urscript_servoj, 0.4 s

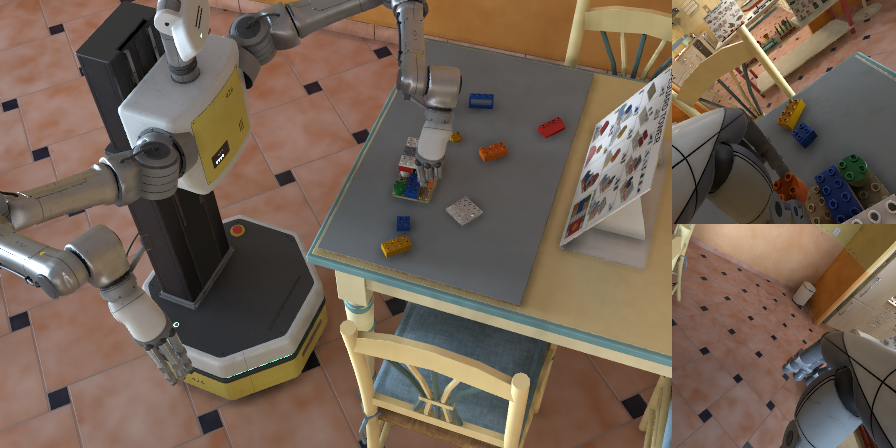R joints 82 134 -70 101 -76 70 -165, 371 -622 284, 0 0 -100, 90 -43 0, 104, tips 9 -10 133, 25 112 135, 7 113 135, -11 113 131. L joints 88 63 -79 112 110 -48 -20, 604 106 85, 2 1 -100, -14 99 1, 15, tips 15 -29 134, 16 -70 135, 7 -49 68, -11 -47 60. Torso joints 555. Base. Camera 1070 -1174 1608, -31 55 -78, 91 41 -7
servoj([1.4367, 2.3442, -1.2181, 1.7559, -1.3253, 1.2293, -2.8835]) # right
rq_move(0) # right
set_thumb([0.009, -0.010, 0.133]) # right
set_index([0.025, 0.112, 0.135]) # right
set_middle([0.007, 0.113, 0.135]) # right
set_ring([-0.011, 0.113, 0.131]) # right
servoj([1.5307, 1.1032, -1.3707, 1.9592, 1.9167, -0.8455, -0.3527]) # left
rq_move(218) # left
set_thumb([0.015, -0.029, 0.134]) # left
set_index([0.016, -0.070, 0.135]) # left
set_middle([0.007, -0.049, 0.068]) # left
set_ring([-0.011, -0.047, 0.060]) # left
set_torso([0.555])
set_base([0.000, 0.000, 0.0000])

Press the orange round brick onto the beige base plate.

servoj([1.4371, 2.3453, -1.2190, 1.7564, -1.3248, 1.2284, -2.8841]) # right
servoj([1.4989, 1.0889, -1.3777, 1.9687, 1.8926, -0.8211, -0.3616]) # left
rq_move(255) # left
set_thumb([0.017, -0.049, 0.128]) # left
set_index([0.019, -0.051, 0.129]) # left
set_base([0.000, 0.000, 0.0002])
